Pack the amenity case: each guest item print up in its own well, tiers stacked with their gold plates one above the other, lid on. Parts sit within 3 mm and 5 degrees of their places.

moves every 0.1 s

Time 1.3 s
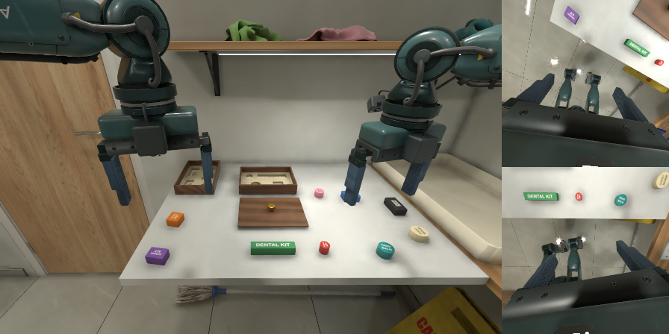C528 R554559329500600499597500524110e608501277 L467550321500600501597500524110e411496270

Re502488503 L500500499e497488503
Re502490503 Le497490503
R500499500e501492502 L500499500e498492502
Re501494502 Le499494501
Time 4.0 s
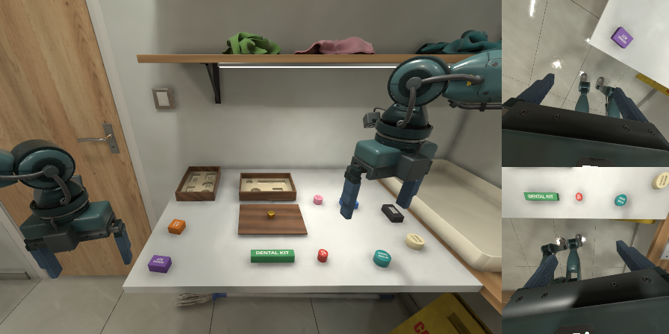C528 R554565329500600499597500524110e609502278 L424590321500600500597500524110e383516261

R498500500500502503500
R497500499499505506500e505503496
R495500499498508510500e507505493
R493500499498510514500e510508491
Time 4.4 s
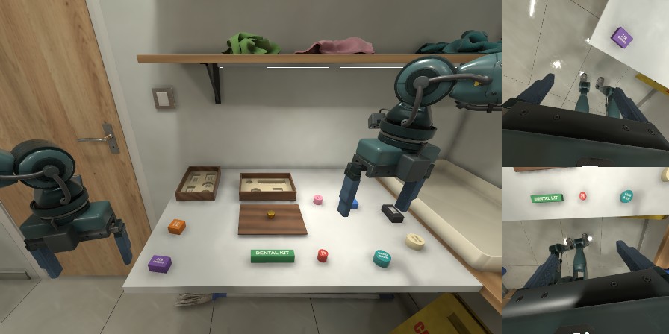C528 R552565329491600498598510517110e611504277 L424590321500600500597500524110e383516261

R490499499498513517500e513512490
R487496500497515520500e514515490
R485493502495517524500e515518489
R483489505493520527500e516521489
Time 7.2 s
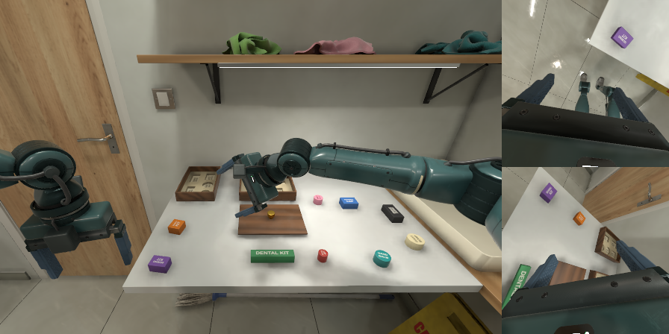C528 R487585368439571535458433562110e588544317 L424590321500600500597500524110e383516261

R529513492474520482500e488469503
R531506490477520483500e489471501
R531501489481519484500e490471499
R530496489484518485500e490472498
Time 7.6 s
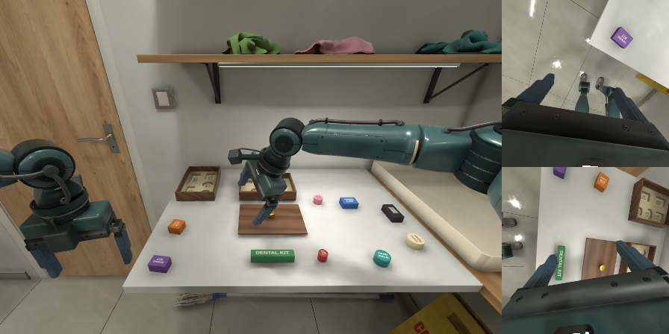C528 R500588363469593520469470590110e583531318 L424590321500600500597500524110e383516261

R529493489486517486500e491475497
R525491490488515488500e492479497
R522490491490514489500e493482497
R518490491492511491500e494485497
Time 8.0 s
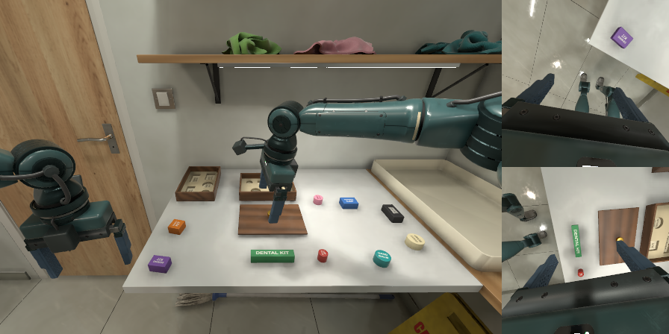C528 R511584358491599507489492599110e580522316 L424590321500600500597500524110e383516261

R515491493494509493500e497488496
R511492495496507495500e497491497
R507494496497505496500e497493498
hold
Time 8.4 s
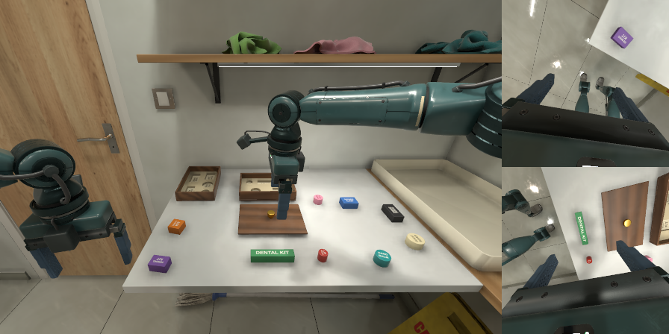C528 R516580356500600500499500600110e579517315 L424590321500600500597500524110e383516261

hold
hold
hold
R503513500500500500460
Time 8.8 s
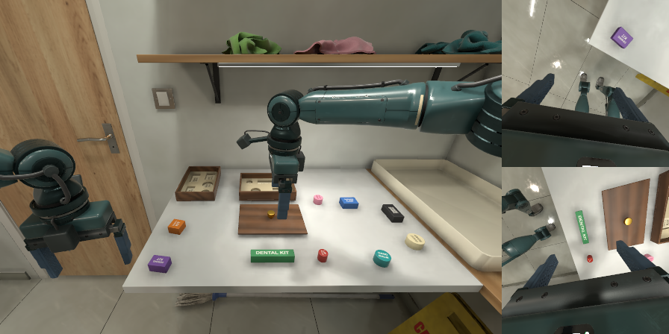C528 R516581356500600500500500600110e578517315 L424590321500600500597500524110e383516261

R505527500500500500460
R507536501500500500460
R508540501500500500460e505515504
R507543501500500501460e503515504
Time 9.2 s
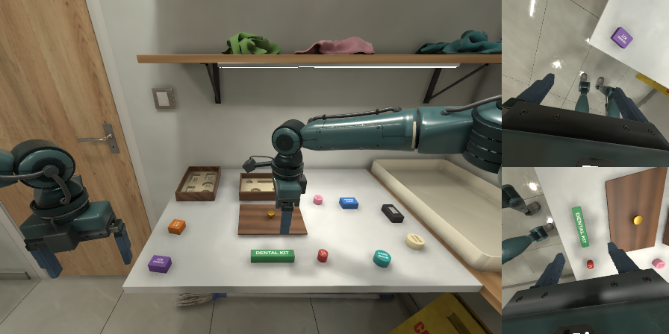C528 R520597356500600500500500600076e581523316 L424590321500600500597500524110e383516261

R506541500500500501461
R504530500
R501517500
R500508500
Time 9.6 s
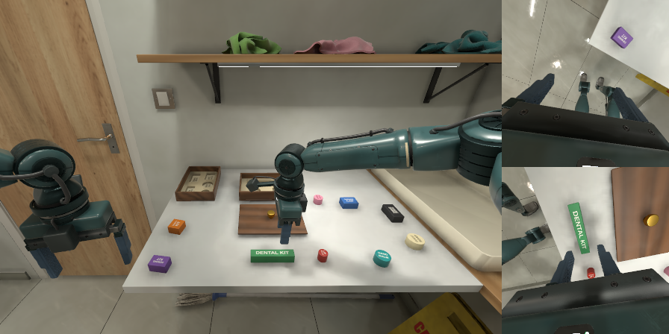C528 R521608356500600500500500600042e581529318 L424590321500600500597500524110e383516261

R500504500
hold
R500501500
hold
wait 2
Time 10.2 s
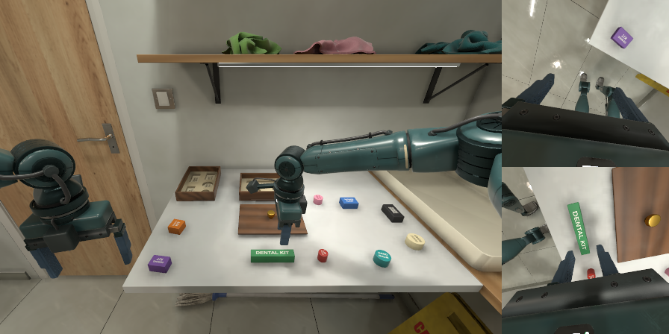C528 R521609356500600500500500600042e581529318 L424590321500600500597500524110e383516261

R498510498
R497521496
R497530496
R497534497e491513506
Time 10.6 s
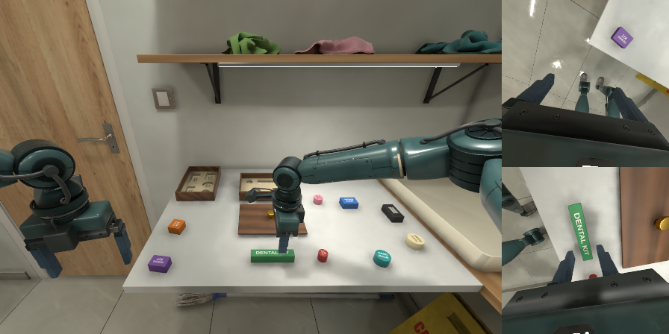C528 R520617354500600500500500600042e580533319 L424590321500600500597500524110e383516261

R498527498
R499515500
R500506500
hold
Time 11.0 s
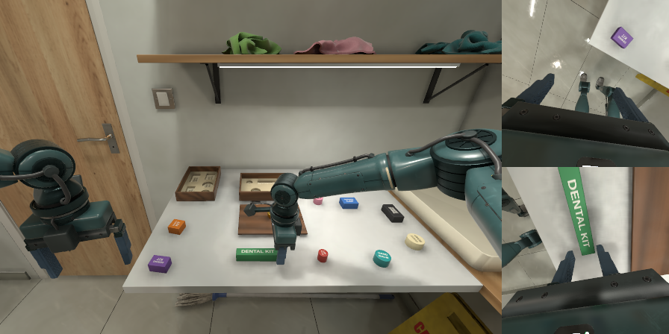C528 R520625354500600500500500600042e578536321 L424590321500600500597500524110e383516261

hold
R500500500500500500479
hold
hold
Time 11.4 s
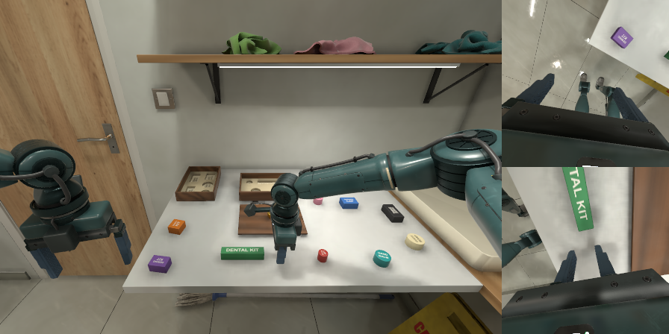C528 R520625354500600500500500600031e578536321 L424590321500600500597500524110e383516261

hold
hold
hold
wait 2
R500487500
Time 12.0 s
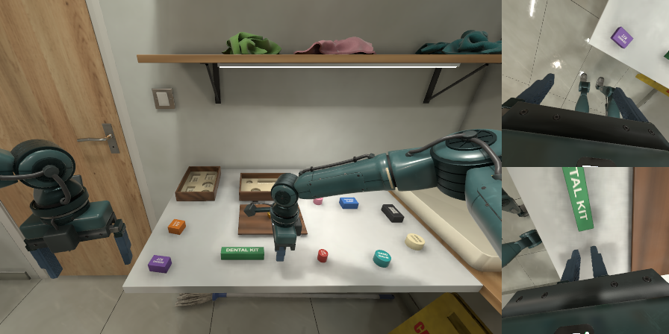C528 R520625354500600500500500600021e578536321 L424590321500600500597500524110e383516261

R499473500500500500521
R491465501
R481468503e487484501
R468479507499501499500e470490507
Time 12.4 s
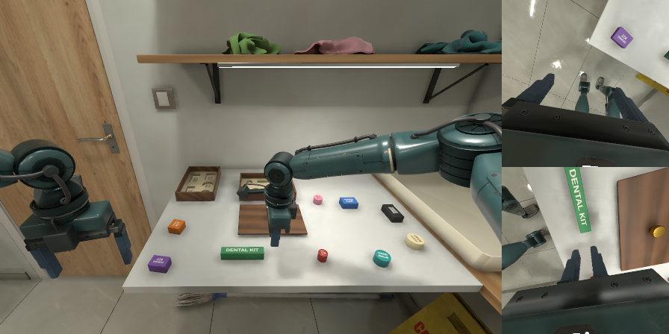C528 R514611355500600500500500600021e576530320 L424590321500600500597500524110e383516261

R462492508e464499509
R469499505e471503507
R482501503e484502503
R491501502
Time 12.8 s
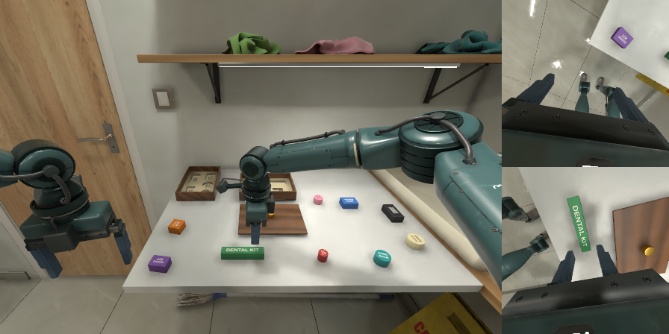C528 R502610357501600499501501600042e564530323 L424590321500600500597500524110e383516261

R496501501
hold
hold
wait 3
R501509499
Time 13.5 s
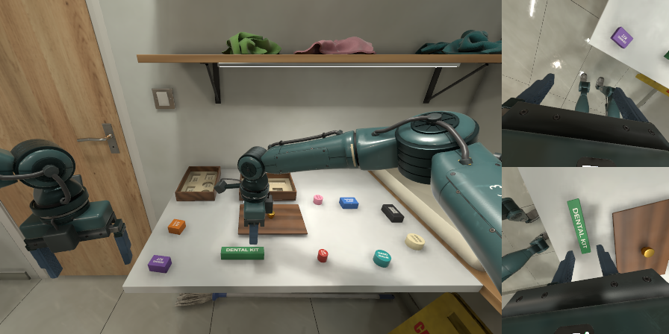C528 R502610358501600500501500600042e563531323 L424590321500600500597500524110e383516261

R502519498501500501500
R502528498
R502531498
R500525499
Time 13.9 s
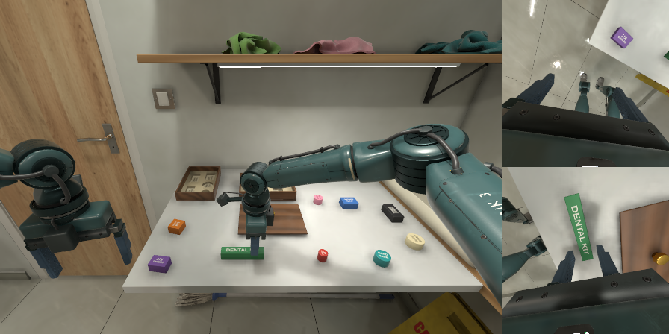C528 R503621357500600500501500600042e563536324 L424590321500600500597500524110e383516261

R500515500e496504501
R500506500e498499500
hold
hold
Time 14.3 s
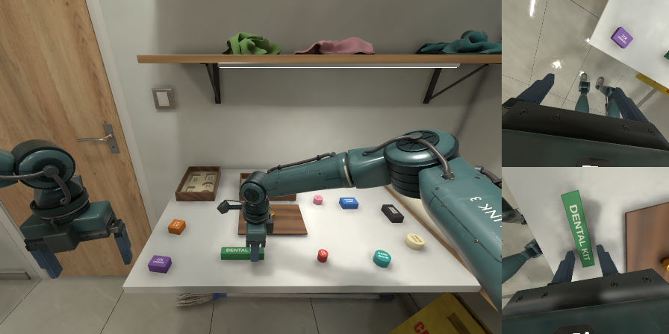C528 R503625357500600501501499600042e562538324 L424590321500600500597500524110e383516261

R500500500500500500479
hold
hold
R500501500
